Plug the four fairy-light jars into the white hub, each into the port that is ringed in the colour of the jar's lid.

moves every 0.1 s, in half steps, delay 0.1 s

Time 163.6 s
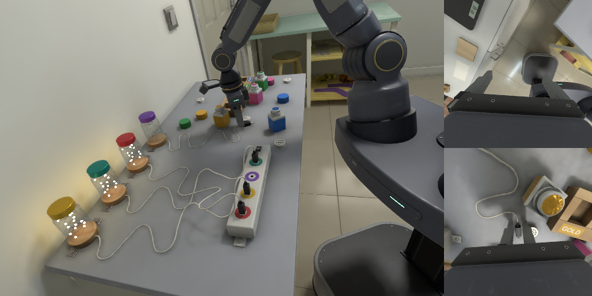C536 R496613443506600500488500599018e541493434 L552557267500600500475500597110e624484293

R503506500
R503502500
hold
R500498500501500502482
hold
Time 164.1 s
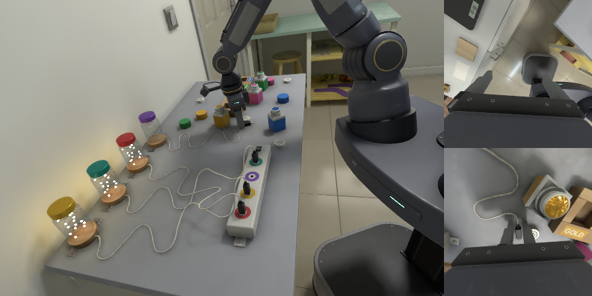C536 R496614443505600501487500599018e540494434 L552557267500600500475500597110e624484293

R503498500500500500500
R503500500
hold
hold
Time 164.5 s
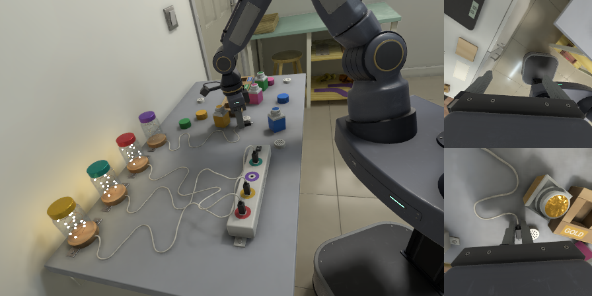C536 R496614443505600501488500599012e540493434 L552557267500600500475500597110e624484293

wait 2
R502500493
R504498486
R506498476500496500500
R507498468500494500500
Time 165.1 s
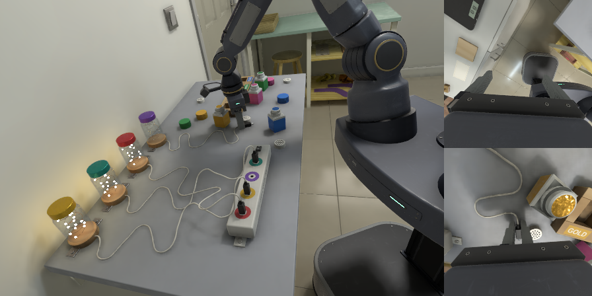C536 R496614439505600501486500599012e540493433 L552557267500600500475500597110e624484293

R509498461500494500500
R509498458500494500500
R508498462
R507500468498496501500
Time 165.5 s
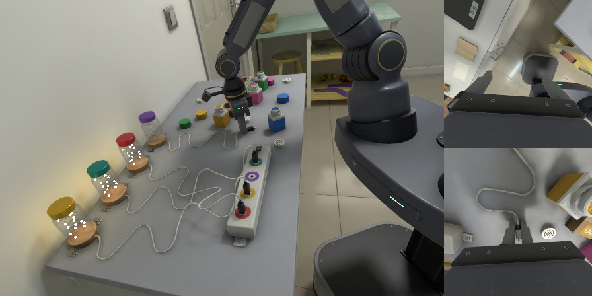C536 R498614430505600501482500598012e541492430 L552557267500600500475500597110e624484293

R508502478
R504500486500498500510
R502500493
hold
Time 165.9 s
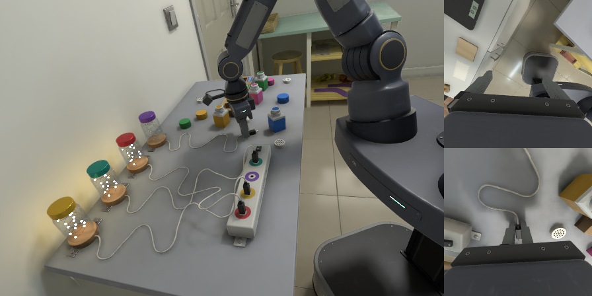C536 R499614427505600501480500598012e541492429 L552557267500600500475500597110e624484293

hold
hold
hold
hold
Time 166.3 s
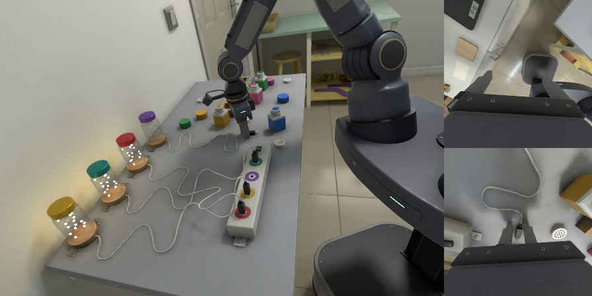C536 R499614427505600501480500598022e541492429 L552557267500600500475500597110e624484293

hold
R501496502502504493505
R501496502503508485500
R504496502502514477500
R508494504502518472500
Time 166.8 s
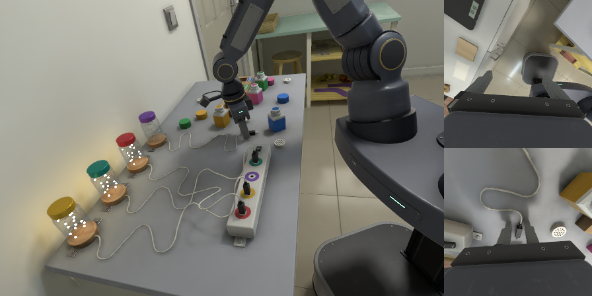C536 R499613428516599502487500599027e538494427 L552557267500600500475500597110e624484293

R510494502503518469500
R511496501501518467500
R513498503500520466500
R514498501500520469500
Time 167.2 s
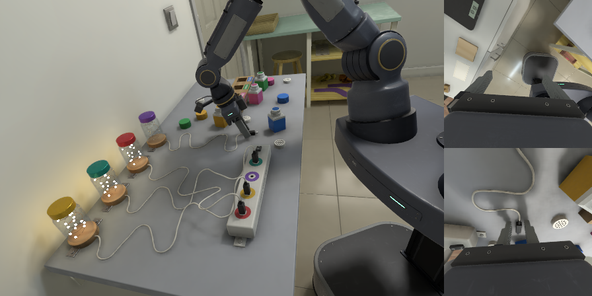C536 R501613428540592499501500600027e529500425 L552557267500600500475500597110e624484293

R514500501498518473500
R513500500498514478500
R510500499498508486500
R507498499499504493500
